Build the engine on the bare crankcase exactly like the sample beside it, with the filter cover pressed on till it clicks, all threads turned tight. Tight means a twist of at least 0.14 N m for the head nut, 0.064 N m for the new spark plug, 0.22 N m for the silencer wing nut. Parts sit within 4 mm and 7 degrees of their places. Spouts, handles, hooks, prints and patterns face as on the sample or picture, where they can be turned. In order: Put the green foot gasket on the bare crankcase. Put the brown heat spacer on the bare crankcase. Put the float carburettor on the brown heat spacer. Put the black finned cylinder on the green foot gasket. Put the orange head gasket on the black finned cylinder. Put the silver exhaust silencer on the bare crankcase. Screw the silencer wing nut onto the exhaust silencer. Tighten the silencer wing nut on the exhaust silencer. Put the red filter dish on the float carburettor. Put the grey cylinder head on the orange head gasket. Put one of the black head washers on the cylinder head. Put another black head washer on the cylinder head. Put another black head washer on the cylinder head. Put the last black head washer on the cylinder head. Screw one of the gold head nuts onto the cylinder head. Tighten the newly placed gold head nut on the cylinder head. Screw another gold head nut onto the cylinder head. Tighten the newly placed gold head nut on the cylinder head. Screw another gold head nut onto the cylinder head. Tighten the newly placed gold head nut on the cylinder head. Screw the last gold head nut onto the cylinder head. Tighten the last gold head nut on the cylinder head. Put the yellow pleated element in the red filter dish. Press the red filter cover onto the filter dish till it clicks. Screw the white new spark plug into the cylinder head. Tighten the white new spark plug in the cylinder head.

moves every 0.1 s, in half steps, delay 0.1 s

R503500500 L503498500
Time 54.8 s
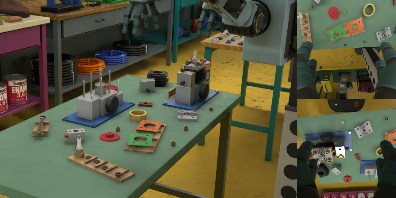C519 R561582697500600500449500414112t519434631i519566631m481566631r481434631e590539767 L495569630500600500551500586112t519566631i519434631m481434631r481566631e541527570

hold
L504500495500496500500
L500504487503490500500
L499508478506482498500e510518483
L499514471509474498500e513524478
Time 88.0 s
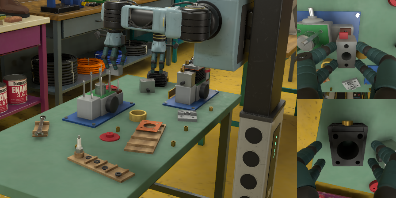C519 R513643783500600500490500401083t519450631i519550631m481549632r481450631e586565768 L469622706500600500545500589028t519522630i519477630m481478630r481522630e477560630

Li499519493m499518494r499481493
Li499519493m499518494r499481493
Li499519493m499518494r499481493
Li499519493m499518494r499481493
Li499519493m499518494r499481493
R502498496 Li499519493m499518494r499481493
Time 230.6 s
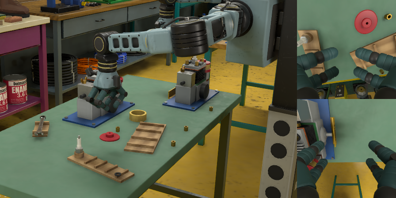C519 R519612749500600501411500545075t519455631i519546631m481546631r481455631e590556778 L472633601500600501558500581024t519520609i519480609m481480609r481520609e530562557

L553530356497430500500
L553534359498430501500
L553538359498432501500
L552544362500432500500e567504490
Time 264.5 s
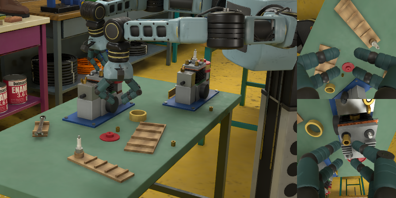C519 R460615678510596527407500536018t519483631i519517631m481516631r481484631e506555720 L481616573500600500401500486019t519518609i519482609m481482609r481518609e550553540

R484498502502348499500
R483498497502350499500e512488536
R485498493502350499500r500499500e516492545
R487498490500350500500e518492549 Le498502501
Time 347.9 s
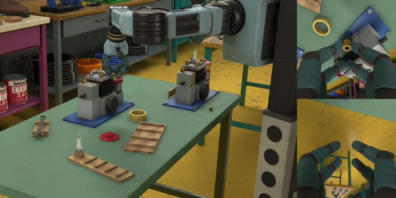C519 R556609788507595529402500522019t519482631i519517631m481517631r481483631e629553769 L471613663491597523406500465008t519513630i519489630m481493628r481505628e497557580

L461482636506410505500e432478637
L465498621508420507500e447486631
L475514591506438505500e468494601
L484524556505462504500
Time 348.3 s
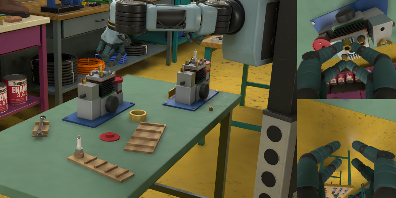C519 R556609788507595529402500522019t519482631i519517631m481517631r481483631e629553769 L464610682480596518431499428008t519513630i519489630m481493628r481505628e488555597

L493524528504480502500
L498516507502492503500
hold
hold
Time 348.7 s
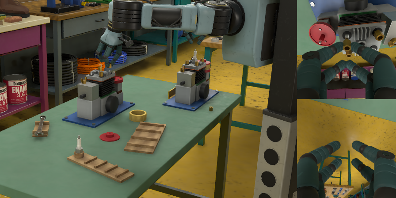C519 R556609788507596529402500522019t519482631i519517631m481517631r481483631e629553769 L462614690476596516444500417008t519513630i519489630m481493628r481505628e486555605

hold
L503504500
L503508500500500497500
L503510498
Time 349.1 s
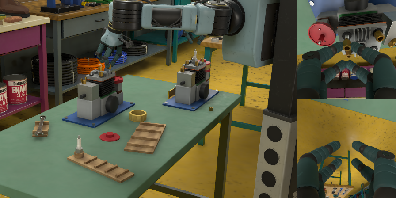C519 R556609788507596529403500522019t519482631i519517631m481517631r481483631e629553769 L462614690475596516444500417008t519513630i519489630m481493628r481505628e486556605

L503512498
L503512498
L502512499
hold
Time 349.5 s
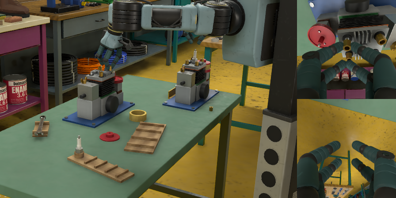C519 R556609788507596529402500522019t519482631i519517631m481517631r481483631e629553769 L462616690477596516445501417008t519513630i519489630m481493628r481505628e486556605

hold
hold
L507500502500546500500
L510500507500592500500
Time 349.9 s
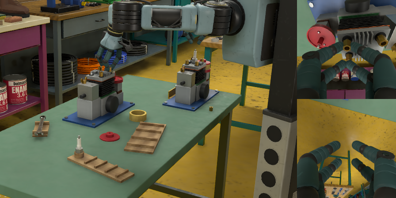C519 R556609788507596529402500522019t519482631i519517631m481517631r481483631e629553769 L462617690477596517444501417008t518513630i519489631m481493628r481505628e486557605

L513500508500628500500
L515500507501642502500
L518500504501646502500
L518498501501646502500e496504515
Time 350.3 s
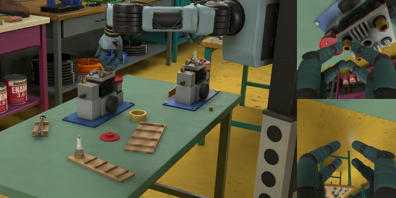C519 R556609788507596529402500522019t519482631i519517631m481517631r481483631e629553769 L464617691493596527404501474008t518513630i519489631m481493628r481505628e487558602

L518500497501646502500e493500528
L517500493502646499500
L514500489502646499500
L513500488500646500500
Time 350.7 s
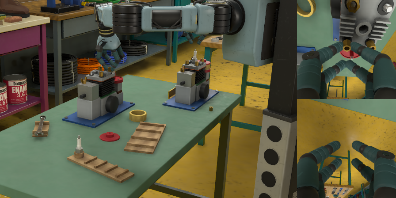C519 R556609788507595529403500522019t519482631i519517631m481517631r481483631e629553769 L467617691513596525411500545008t519513630i519489631m481493628r481505628e486558605

L511500484501646502500
L508500484501646502500
L504500482500646500500
L501500482500646500500
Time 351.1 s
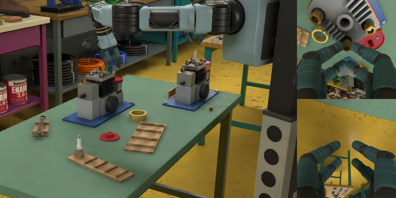C519 R556609788507596529402500522019t519482631i519517631m481517631r481483631e629553769 L469617688528596504485500599008t519513630i519489631m481493628r481505628e485559617

L497500482500646500500e500494554
L494500485500646500500e502490546
L490500487500646500500e501486539
L487500490500646500500
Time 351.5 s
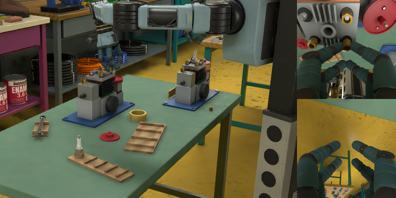C519 R556609788507595529402500522019t519482631i519517631m481517631r481483631e629553769 L468617685522596482564500577008t519513630i519489630m481493628r481505628e485558624

L487500492500646500500
L486500495500646500500
L484498499498646501500
L484500502498646501500
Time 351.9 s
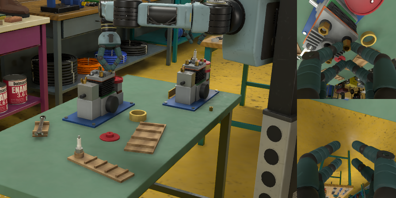C519 R556609788507596529402500522019t519482631i519517631m481517631r481483631e629553769 L466617683504596472599500514008t519513630i519488631m481493628r481505628e485557625

L486500505500644500500
L489500508500644500500
L491500512500644500500
L495498514498638501500
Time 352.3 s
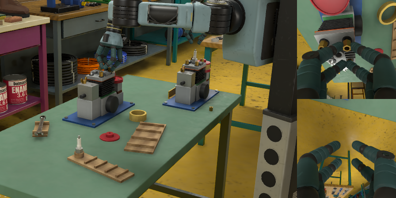C519 R556609788507596529402500522019t519482631i519517631m481517631r481483631e629553769 L462618685479596481569501428008t519513630i519489631m481493628r481505628e485556619

L498498511498598501500
L502500506500554500500
Le500494497
hold
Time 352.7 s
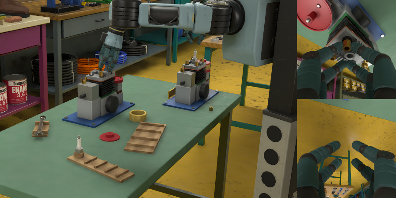C519 R556609788507596529402500522019t519482631i519517631m481517631r481483631e629553769 L461617687472596493524500403008t519513630i519489631m481493628r481505628e485556614

L503498500500500500500
hold
hold
L503494498498494501500t500496499i500506498m500503499r500497499
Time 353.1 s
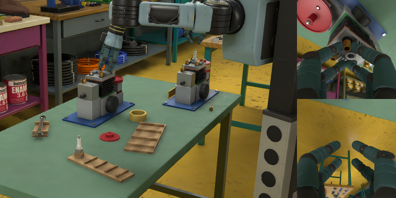C519 R556609788507596529402500522019t519482631i519517631m481517631r481483631e629552769 L461618687472596494522500402008t519513630i519489631m481493628r481505628e485555614

L502488496498482501500t500499500i500499500m500501500r500501500
L503482490498442501500t500502500i500498500m500498500r500502500
L505480486500398500500t500503500i500497500m500497500r500503500
L511486484500366500500
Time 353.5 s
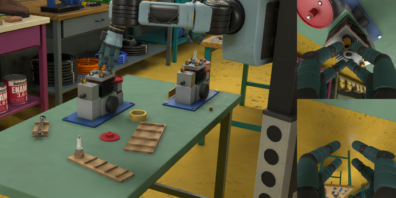C519 R556609788507596529402500522019t519482631i519517631m481517631r481483631e629552769 L461616686473596489539500408012t519514631i519486631m481492629r481507629e485554615

L515492487500354500500t500501500
L517498490498352501500i500498500m500495501r500506501
L520498493498352501500t500501500i500498500m500494502r500507502
Re497502500 L521498495498350501500m500494502r500507502e502506526
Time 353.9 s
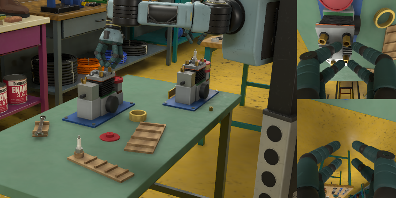C519 R556609788507596529402500522019t519482631i519517631m481517631r481483631e629552769 L464615683494596472597500478016t519516630i519484631m481488629r481512629e485556624

L522498499500350500500
L520500503500350500500m500497501r500503501
L518500507500350500500
L516498511500350500500
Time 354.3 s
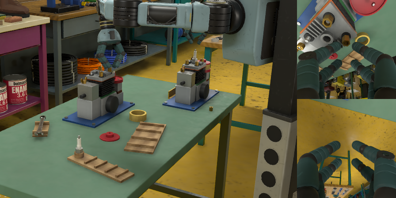C519 R556609788507596529402500522019t519482631i519517631m481517631r481483631e629552769 L468615684518596477580500560018t519517631i519483631m481484631r481516631e485557624

L512498513500350500500
L509498516500350500500
L505498516500350500500e499500451
L500498517500350500500e502496446
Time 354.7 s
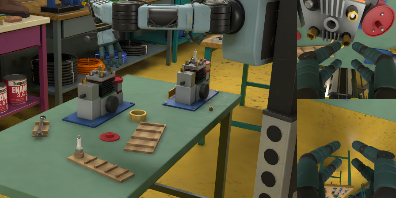C519 R556609788507596529402500522019t519482631i519517631m481517631r481483631e629552769 L470615687528596496516500599018t519517631i519483631m481483631r481517631e485558620

L497498517502350499500
L493498515502350499500
L490498513502350499500
L487498510502350499500
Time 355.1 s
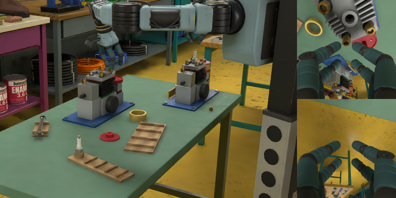C519 R556609788507596529403500522019t519482631i519517631m481517631r481483631e629553769 L469615690521596519435499576018t519517631i519483631m481483631r481517631e485558610

L486498508502350499500
L485498503502350499500
Re497502500 L484498499502350499500e502488489
L485504493502350499500
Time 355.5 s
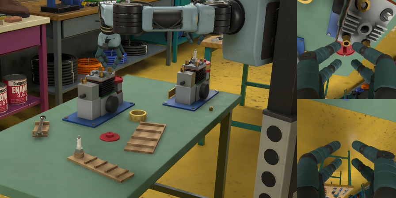C519 R556609788507596529403500522019t519482631i519517631m481517631r481483631e629553769 L465615692499596529400499500018t519517631i519483631m481483631r481517631e487558602

L488510491502358499500
L492510493503398500500
L496506495501444502500
hold
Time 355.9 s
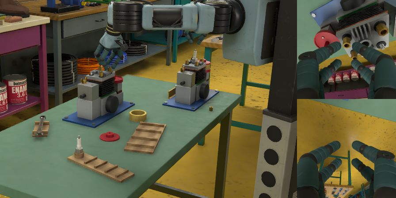C519 R556609788507596529402500522019t519482631i519517631m481517631r481483631e629553769 L463616691480596522425500433018t519517631i519483631m481483631r481517631e486556603

hold
L503498498
hold
Lt500496501i500505500m500505500r500495500
hold
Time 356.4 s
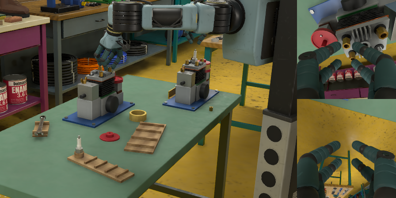C519 R556609788507596529402500522019t519482631i519517631m481517631r481483631e629553769 L462616690479595521429500430018t519517631i519483631m481483631r481517631e486556603

L503498498499502498500t500496500i500505500m500505500
Li500504499m500503499r500497499
L503498500502504499500t500495498i500508497m500507497r500493497
L503500500502504499500t500492496i500513494m500511495r500489495
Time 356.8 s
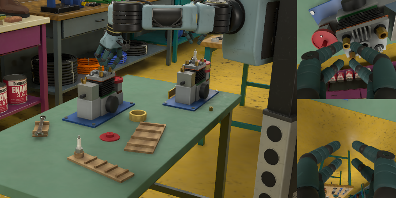C519 R556609788507596529402500522019t519482631i519517631m481517631r481483631e629553769 L462616690480596521428500430011t519513631i519487631m481488631r481512631e486556603

L506500501500530500500m500511495r500489495
L509498506500576500500t500492497i500513495m500508497r500492497
L515498507500616500500
L518498504500640500500
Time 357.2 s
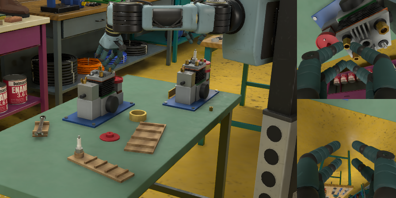C519 R556609788507596529402500522019t519482631i519517631m481517631r481483631e629553769 L464616691489596526409500459008t519513630i519488631m481494628r481506628e487557602

Re497502500 L520498503501648502500e497502512
L522498499503650500500
L521498495503652500500
L518498491503652500500
